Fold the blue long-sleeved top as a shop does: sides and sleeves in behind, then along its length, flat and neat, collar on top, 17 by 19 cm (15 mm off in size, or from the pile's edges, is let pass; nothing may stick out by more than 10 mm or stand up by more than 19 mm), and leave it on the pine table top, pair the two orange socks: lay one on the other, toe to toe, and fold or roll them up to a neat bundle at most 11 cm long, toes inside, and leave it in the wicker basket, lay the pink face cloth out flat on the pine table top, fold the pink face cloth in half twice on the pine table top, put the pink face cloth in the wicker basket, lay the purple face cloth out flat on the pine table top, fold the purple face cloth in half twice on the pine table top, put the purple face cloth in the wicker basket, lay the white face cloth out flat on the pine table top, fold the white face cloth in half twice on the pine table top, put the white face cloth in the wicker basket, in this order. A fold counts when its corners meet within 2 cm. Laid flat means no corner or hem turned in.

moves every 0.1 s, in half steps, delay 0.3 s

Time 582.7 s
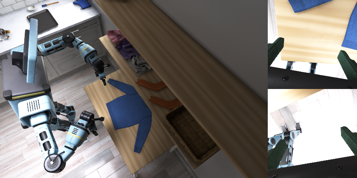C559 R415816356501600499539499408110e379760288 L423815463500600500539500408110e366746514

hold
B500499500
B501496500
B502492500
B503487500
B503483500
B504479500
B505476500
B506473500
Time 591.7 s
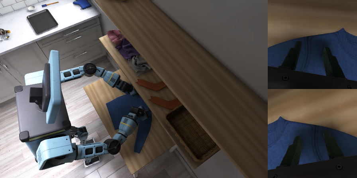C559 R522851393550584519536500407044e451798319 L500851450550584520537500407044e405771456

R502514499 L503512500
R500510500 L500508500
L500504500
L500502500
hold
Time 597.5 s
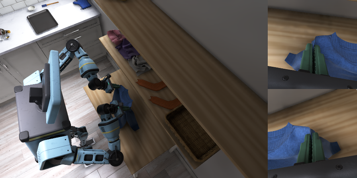C559 R480787382570565529539500408003e458789301 L460787429570565529539500408003e385728477

R470458490502500496500e524434495 L470460490502500496500
R471458491502500496500e522422493 L472458488504500495500
R473462490502500496500e519420491 L473460490504498495500
R476468490502500496500e511430492 L477468492502500496500
R486482495e505460496 L488480497500500497500
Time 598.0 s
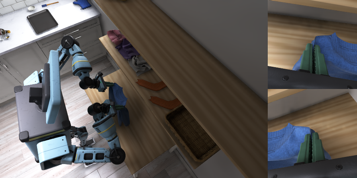C559 R471774379574560531539500408003e463777302 L451774425574560531539500408003e380720477

hold
R501502502
hold
hold
L499500498
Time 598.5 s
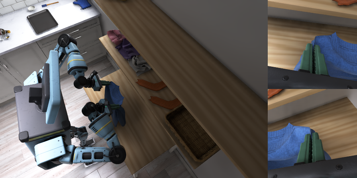C559 R466767377575557532539500408003e466762300 L446767424575557532539500408003e378716476

hold
hold
hold
hold
hold
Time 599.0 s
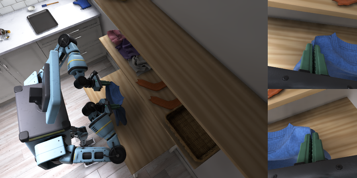C559 R466767377575557532539501408003e466762300 L446767424575557532539500408003e378716476

hold
hold
hold
hold
R499500498499500498500
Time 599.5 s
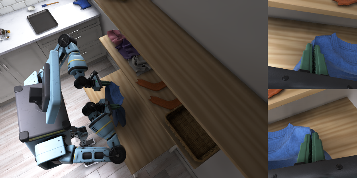C559 R466767377575558532539501408003e466763300 L446767424575557532539500408003e378716476

hold
hold
hold
hold
hold
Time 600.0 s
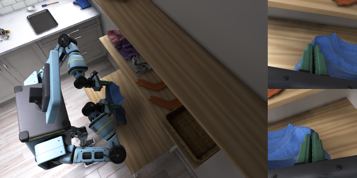C559 R466767377576557532539500408003e466762301 L446767424575557532539500408003e378716476

hold
hold
hold
hold
hold
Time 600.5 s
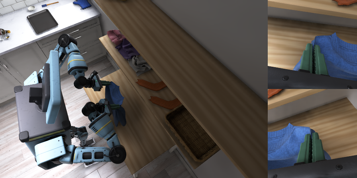C559 R466767377576557532539500408003e466762301 L446767424575557532539500408003e378716476

hold
hold
hold
hold
hold
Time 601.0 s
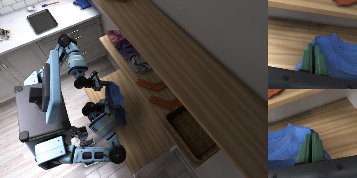C559 R466767377576557532539500408003e466762301 L446767424575557532539500408003e378716476

hold
hold
hold
hold
hold
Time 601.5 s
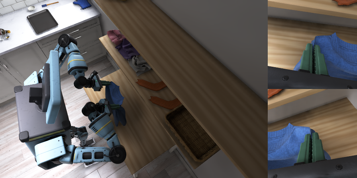C559 R466767377576557532539500408003e466762301 L446767424575557532539500408003e378716476

hold
hold
hold
hold
hold
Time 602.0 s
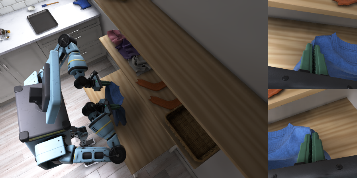C559 R466767377576557532539500408003e466762301 L446767424575557532539500408003e378716476

hold
hold
hold
hold
hold
hold
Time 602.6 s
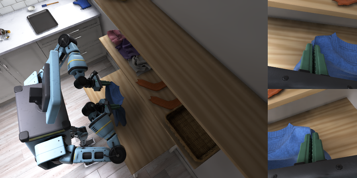C559 R466767377576557532539500408003e466762301 L446767424575557532539500408003e378716476

hold
hold
B499502502
B494507510
B487515521
B481522531
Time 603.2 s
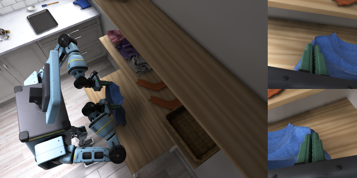C559 R466767377576557532539500408003e466762301 L446767424575557532539500408003e378716476

B477526536
B478526535
B482521528
B489513518
R508502497
